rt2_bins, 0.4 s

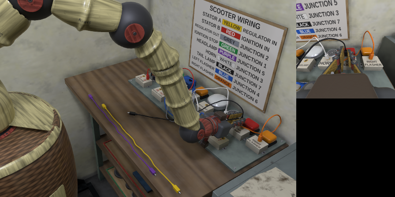R -303 -766 84, -11 -95 -30, -99 13 -5, 11. Base. Camera -707 132 806, 58 -59 -56, -71 -71 0

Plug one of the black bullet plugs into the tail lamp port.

0 121 131 125 128 128 128 255 128 128 128
